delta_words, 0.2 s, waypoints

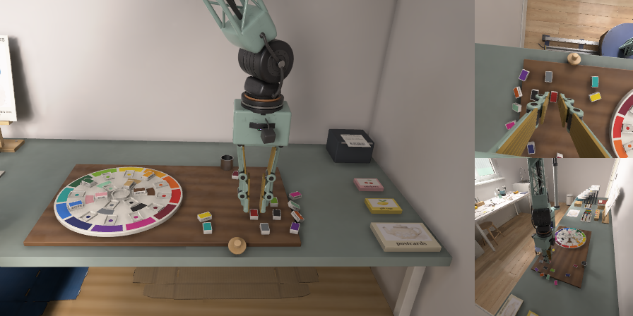R 65 510 793, 0 100 0, -100 0 -1, 26. Base. Camera 566, 2 45 89, 100 -5 0

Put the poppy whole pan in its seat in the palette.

R right 1 down 11 away 1 B500500500
